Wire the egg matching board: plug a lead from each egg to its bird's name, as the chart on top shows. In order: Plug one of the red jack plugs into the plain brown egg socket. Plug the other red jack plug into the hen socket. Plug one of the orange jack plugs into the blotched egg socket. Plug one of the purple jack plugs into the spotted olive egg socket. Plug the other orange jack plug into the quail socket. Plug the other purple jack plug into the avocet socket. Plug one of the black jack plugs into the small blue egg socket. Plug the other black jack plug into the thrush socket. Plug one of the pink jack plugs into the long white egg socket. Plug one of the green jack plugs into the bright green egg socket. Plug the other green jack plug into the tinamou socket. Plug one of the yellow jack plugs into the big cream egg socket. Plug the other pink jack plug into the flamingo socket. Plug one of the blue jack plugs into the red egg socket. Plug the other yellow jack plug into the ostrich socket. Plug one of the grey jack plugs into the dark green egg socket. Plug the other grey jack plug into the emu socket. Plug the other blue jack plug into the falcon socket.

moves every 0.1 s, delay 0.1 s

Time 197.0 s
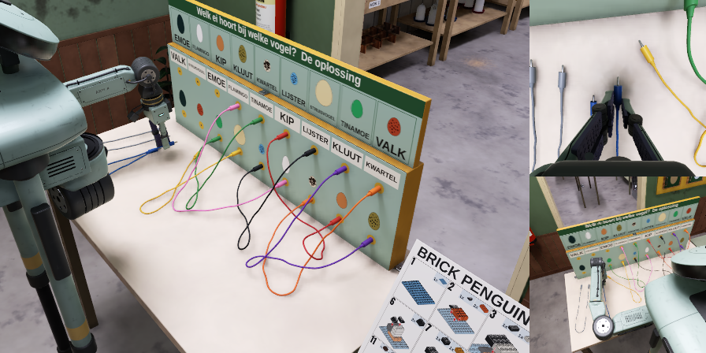C536 R426718604509599506556500417012e343671555

R527493527501494500500
R524496525501495500500
R518498519
R512500511501499499500
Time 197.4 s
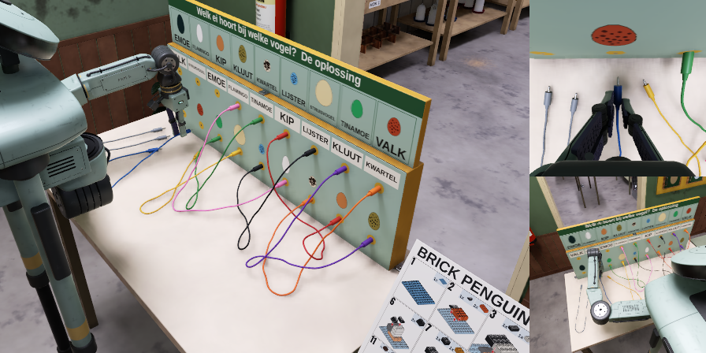C536 R436714614508599507563500422012e357667564

R505500505
R502500502
hold
hold
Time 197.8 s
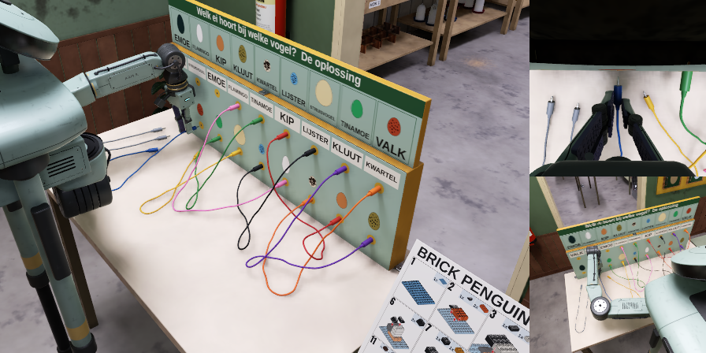C536 R440714619509599508564500423012e360667566

hold
R502500502500499500500
R504500504
R506500504e507496503
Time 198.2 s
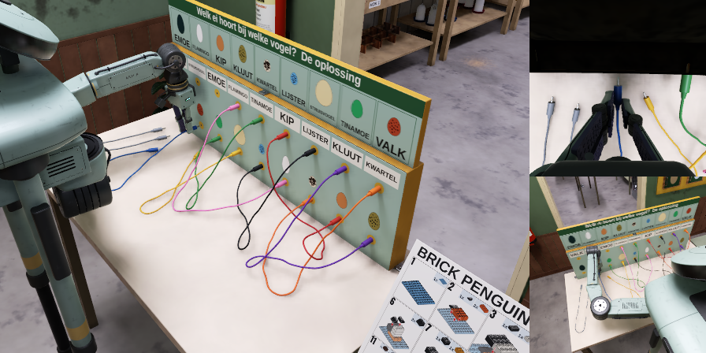C536 R441714619509599508564500424012e360668566

R505500504
R504500504502500499500
R504500503503500497500
R505500504503500496500
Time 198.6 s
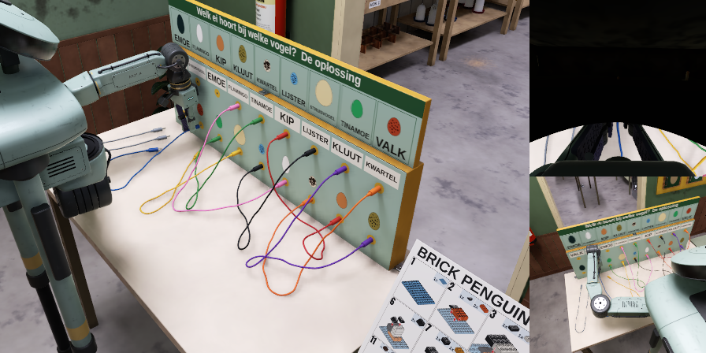C536 R443714621509599508565500424012e362667567

R506499505
R507499506
R508499506502500498500
R508499506
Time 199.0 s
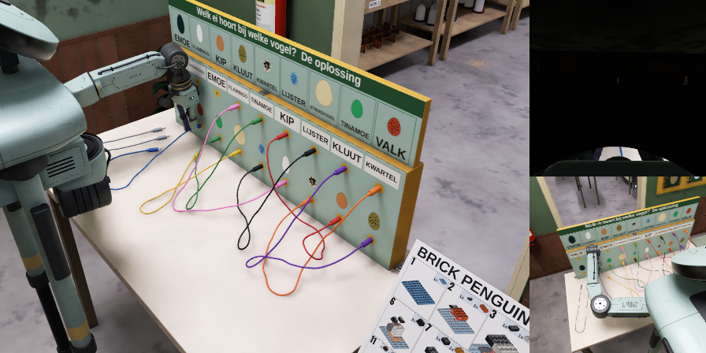C536 R444714622512599510565500424012e362668567

R506499505
hold
hold
R502500502501500499500
R499500499500500500500
